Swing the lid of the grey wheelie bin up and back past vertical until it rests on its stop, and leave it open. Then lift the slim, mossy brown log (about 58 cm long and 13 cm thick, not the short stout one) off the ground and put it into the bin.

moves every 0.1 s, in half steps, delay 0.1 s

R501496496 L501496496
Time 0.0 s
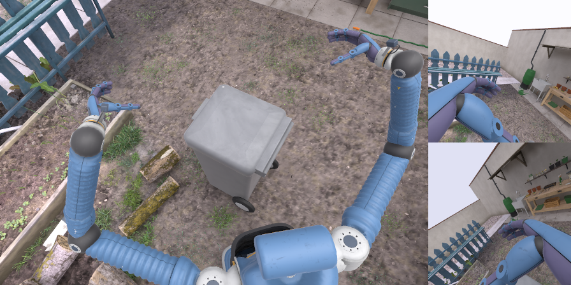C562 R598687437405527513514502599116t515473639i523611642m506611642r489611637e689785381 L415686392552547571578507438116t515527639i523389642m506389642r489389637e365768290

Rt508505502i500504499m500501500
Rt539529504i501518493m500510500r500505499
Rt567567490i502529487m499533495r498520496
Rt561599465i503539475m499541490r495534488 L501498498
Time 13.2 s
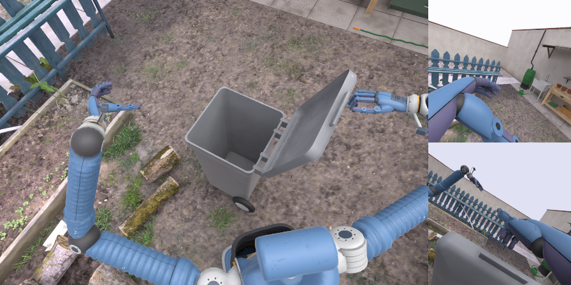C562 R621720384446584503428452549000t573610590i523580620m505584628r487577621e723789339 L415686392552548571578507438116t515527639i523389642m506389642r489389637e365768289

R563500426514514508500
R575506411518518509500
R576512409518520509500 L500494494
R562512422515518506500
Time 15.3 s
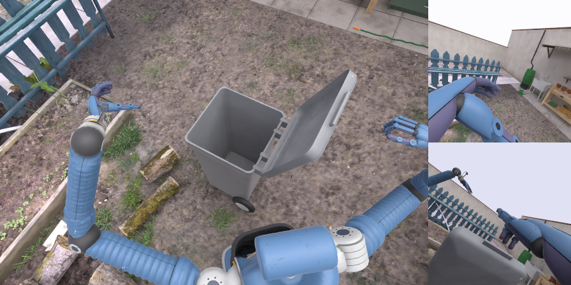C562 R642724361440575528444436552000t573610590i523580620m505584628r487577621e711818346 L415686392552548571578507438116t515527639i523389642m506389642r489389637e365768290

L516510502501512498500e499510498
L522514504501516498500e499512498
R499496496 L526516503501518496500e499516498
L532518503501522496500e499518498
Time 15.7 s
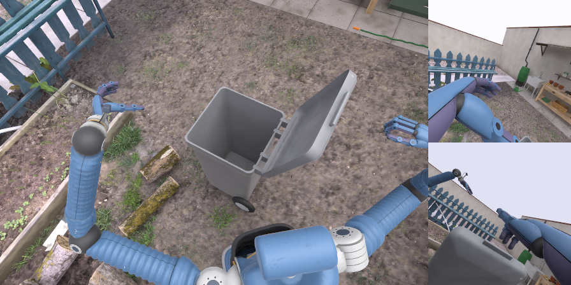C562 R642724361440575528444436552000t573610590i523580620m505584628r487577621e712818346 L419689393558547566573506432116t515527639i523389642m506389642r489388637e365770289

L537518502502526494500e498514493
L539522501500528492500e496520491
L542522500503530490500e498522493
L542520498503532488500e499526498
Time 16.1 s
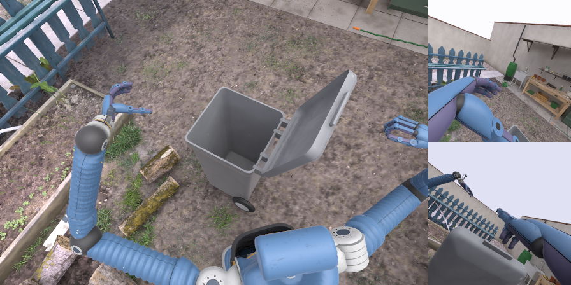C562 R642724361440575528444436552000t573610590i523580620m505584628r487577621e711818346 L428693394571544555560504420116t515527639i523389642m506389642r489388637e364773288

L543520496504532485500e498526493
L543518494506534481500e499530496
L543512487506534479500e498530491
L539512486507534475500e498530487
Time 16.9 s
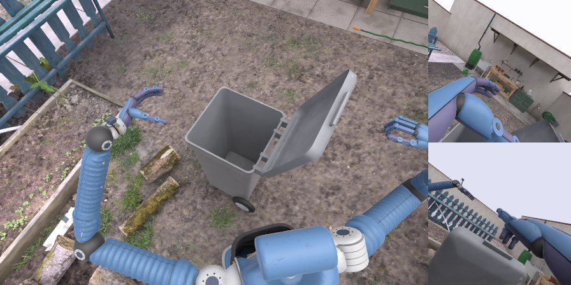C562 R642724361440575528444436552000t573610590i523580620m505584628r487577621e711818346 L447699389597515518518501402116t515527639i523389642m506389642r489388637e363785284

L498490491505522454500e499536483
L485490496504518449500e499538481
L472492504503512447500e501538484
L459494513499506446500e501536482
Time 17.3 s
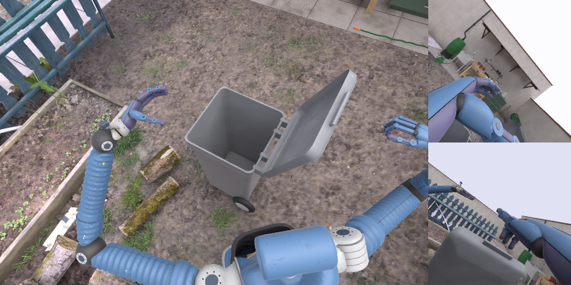C562 R642724361440575528444436552000t573610590i523580620m505584628r487577621e711818346 L447696387598482502502502400116t515527639i523389642m506389642r489388637e363791280

L446502522495502444500e501534482
L433508529491496443500e502534480
L424524541486490442500e501536475
L415536549481486443500e501536473
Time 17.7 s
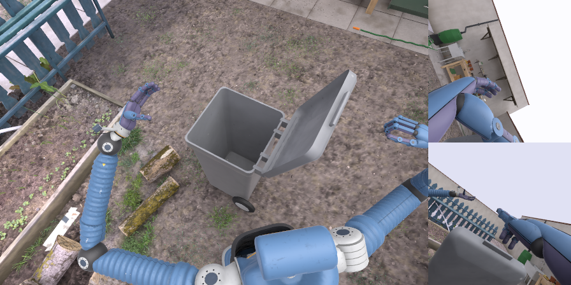C562 R642724361440575528444436552000t573610590i523580620m505584628r487577621e712818346 L435694392584446502501499400116t515527639i523389642m506389642r489388637e363798275

L411554558474484445500e501532473
L408574561469482447500e503530476
L408596565462480450500
L411616564457478452500e502528471
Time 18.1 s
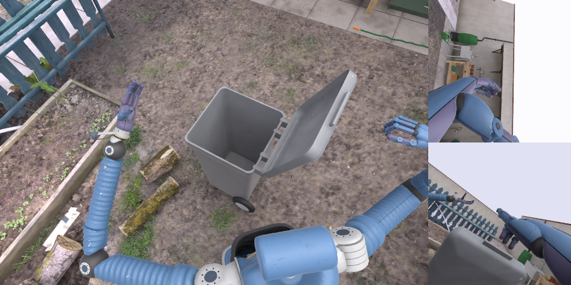C562 R642724361440575528444436552000t573610590i523580620m505584628r487577621e711818346 L415704405555420522509480402116t515527639i523389642m506389642r489388637e363804269

L418634560452478457500e503528474
L426654554447480460500e504526472
L439670545442482463500e502522471
L451682532439484468500e502520471
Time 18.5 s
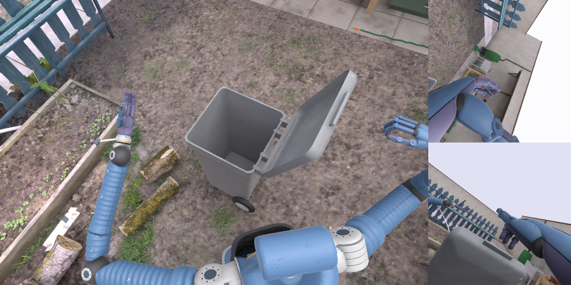C562 R642724361440575528444436552000t573610590i523580620m505584628r487577621e711818346 L396733421523420556511445417116t515527639i523389642m506389642r489388637e363810263

L465692519435488471500e502518471
L478694504435494473500e502512471
L493696490434498475500e503514474
L505702474432500474500e505518476
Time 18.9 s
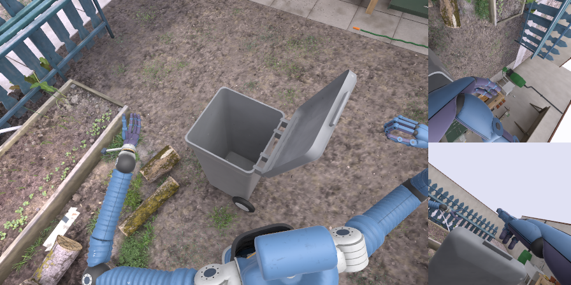C562 R642724361440575528444436552000t573610590i523580620m505584628r487577621e712818346 L387774427503451587502413451116t515527639i523389642m506389642r489388637e364813256

L512708460430504476500e506522479
L509720448427504473500e509528484
L491736443425498470500e514540496
L462744450427486473500e521556512
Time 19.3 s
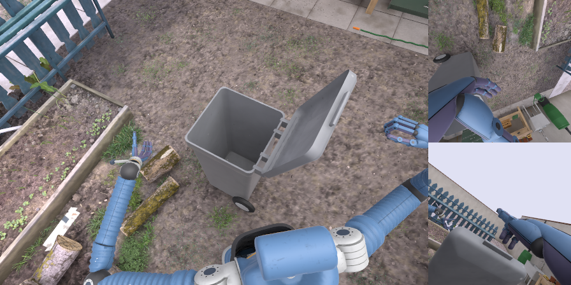C562 R642724361440575528444436552000t573610590i523580620m505584628r487577621e711818346 L388822420500499600484401498116t515527639i523389642m506389642r489388637e365818250

L438734461436476477500e528568527
L427706471448468485500e532568534
L431680474457466492500e531564536
L439662468462468495500e531558536
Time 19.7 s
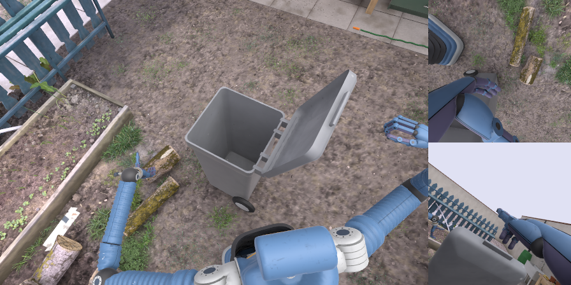C562 R642724361440575528444436552000t573610590i523580620m505584628r487577621e711818346 L377873411490543590464414537116t515527639i523389642m506389642r489388637e370830253

L448648464463470498500e532556534
L457634461467472499500e530550532
L467624457469474499500e531546530
L473610455471476500500e528540525
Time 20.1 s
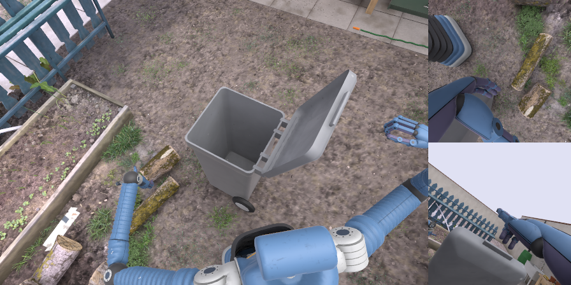C562 R642724361440575528444436552000t573610590i523580620m505584628r487577621e712818346 L365907403474565571453427550116t515527639i523389642m506389642r489388637e376841259

L481598457473478501500e526536524
L485586458477482502500e525534522
L488572461479484502500e522528517
L492560464483488501500e520524516
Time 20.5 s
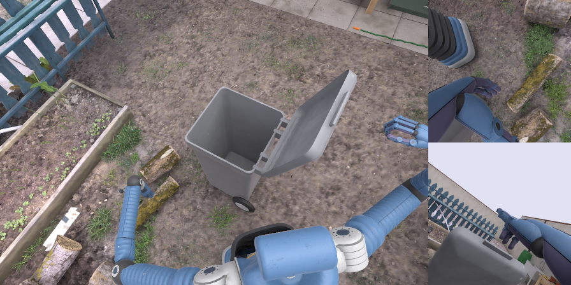C562 R642724361440575528444436552000t573610590i523580620m505584628r487577621e712818346 L360929393465578553445438555116t515527639i523389642m506389642r489388637e381848263

L497550468485490500500
L499536475487492501500
L499526481491494502500
L497514489496496501500
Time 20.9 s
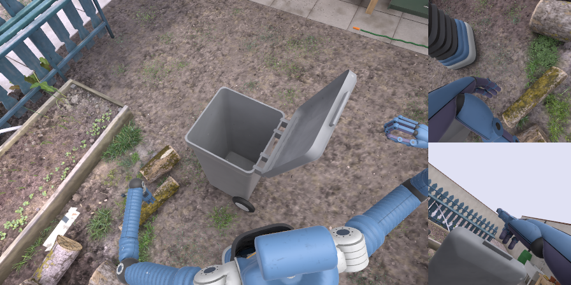C562 R642724361440575528444436552000t573610590i523580620m505584628r487577621e711818346 L359941386461583541441444558116t515527639i523389642m506389642r489388637e384852265

hold
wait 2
L501498498
hold
L501496496
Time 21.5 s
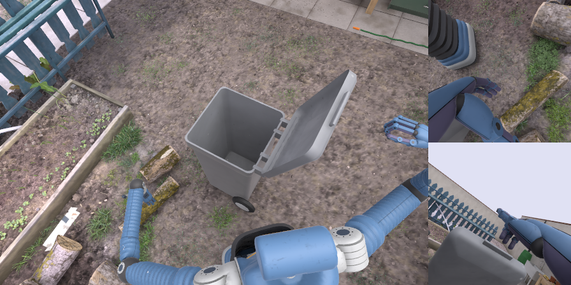C562 R642724361440575528444436552000t573610590i523580620m505584628r487577621e711818346 L359943384460583538440445558116t515527639i523389642m506389642r489388637e384852266

hold
hold
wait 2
Lt500504498i500495497m500497499r500499500
Lt500512493i500486491m500490494r500494497
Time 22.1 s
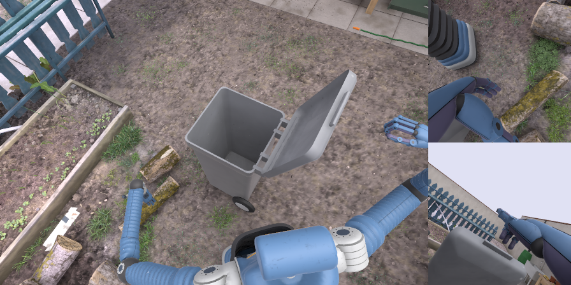C562 R642724361440575528444436552000t573610590i523580620m505584628r487577621e711818346 L359943384460583539440445558116t515527639i523389642m506389642r489388637e384852265

Lt500518488i500482488m500484489r500485491
Lt500517486i500483487m500483487r500483488
Li500489491m500490492r500483487
Lm500492494
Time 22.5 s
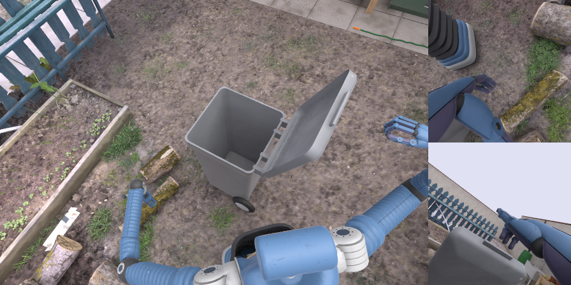C562 R642724361440575528444436552000t573610590i523580620m505584628r487577621e711818346 L359943384460583539440445558116t515547625i523369628m506371629r489372627e384852265

Lr500495495
hold
Lm500499499
R499502498 L499502498
R499510498e496514505 L499510498e503516505
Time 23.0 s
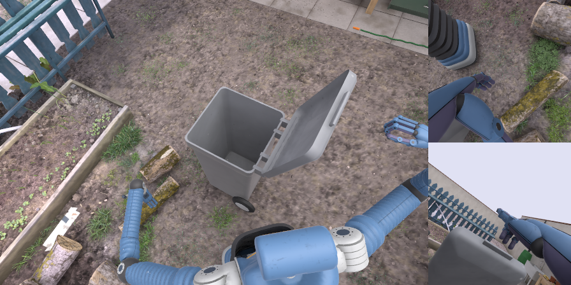C562 R642724361440575528444436552000t573610590i523580620m505584628r487577621e711818346 L359943384460583539440445558116t515549622i523365625m506365625r489365620e384852265

R501518498e495522509 L501520498e501526504
R500526500e497530512 L502530499e497534503
R498530499e497534512 L500530500500500500500e495536503
R499538498e495542511 L499538498e497542503
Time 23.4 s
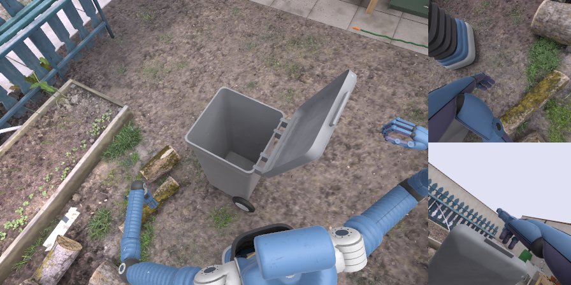C562 R642728361440575528444436552000t573610590i523580620m505584628r487577621e710822347 L359947384460583538440445558116t515549622i523365625m506365625r489365620e384856265

R499544496500502500500e492548512 L499544498e499544504
R501550498e487556515 L499552498500500500500e500546506
R501548498e490552514 L501550498e500546506
R499542498e495546509 L501542498e499546504
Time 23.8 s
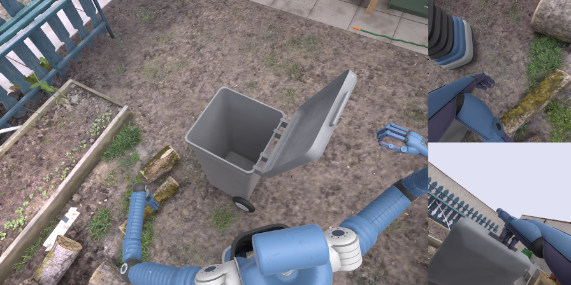C562 R642738362441575529444436553000t573610590i523580620m505584628r487577621e709832350 L359958383460584538440445558116t515549622i523365625m506365625r489365620e384865266

R499538498e500540508 L501536498500500500500e498544501
R499538498e500542506 L501538496e495544503
R499540498e500544506 L501542498e497546503
R499542498498498499500e498544508 L501542498e497546503
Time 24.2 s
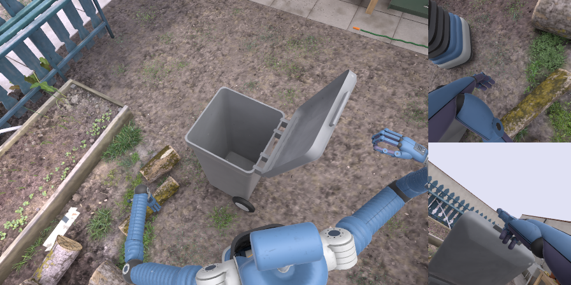C562 R642747362441575529444436553000t573610590i523580620m505584628r487577621e708841352 L359967383460584538440445558116t515549622i523365625m506365625r489365620e383874265

R501540498e500542508 L501540498500500500500e497546503
R501540498500500500500e500544508 L501540498e497546503
R501542498e498548508 L501544498e497548503
R499542498e500546508 L499542498e497546503
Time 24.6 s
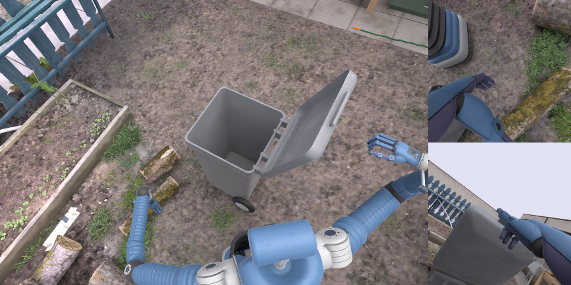C562 R642757362441576528444437553000t573610590i523580620m505584628r487577621e708850353 L359977383460584537440446558116t515549622i523365625m506365625r489365620e382884265

R499538498e502542507 L499540498e495546503
R499540498e500544506 L501540498e495546503
R501542498e500546508 L501542498e497548503
R501540498e502544507 L500540500500500500500e495546503
